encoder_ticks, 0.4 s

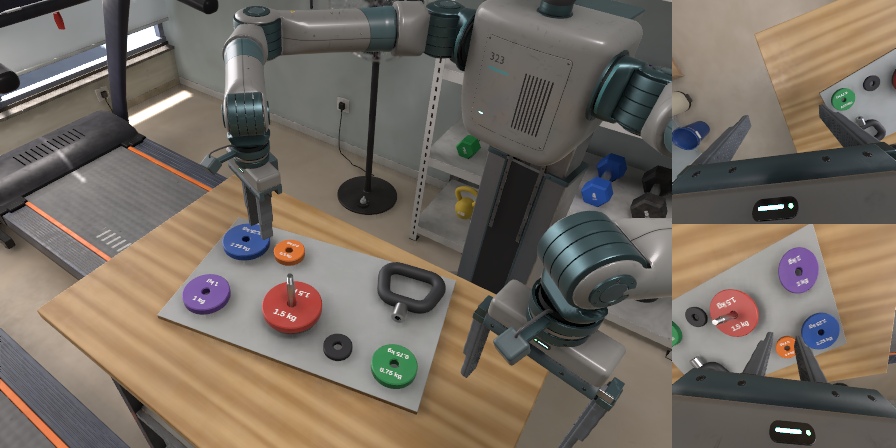R joints 93 38 -92 93 -88 89 -116, 653 -225 1011, 0 0 -100, -16 -99 0, 40. L joints 103 45 -94 79 -82 97 -145, 687 356 1117, 0 0 -100, 0 -100 0, 128. Torso joints 746. Base. Camera 1069 415 1698, -52 -52 -67, -72 70 1
3104,2485,996,3106,1046,3062,723,40,3223,2558,979,2952,1116,3151,396,128,746,0,0,2048

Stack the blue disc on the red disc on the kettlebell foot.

3063,2612,987,3143,1011,3030,635,120,3222,2558,979,2951,1116,3151,395,128,746,0,0,2048
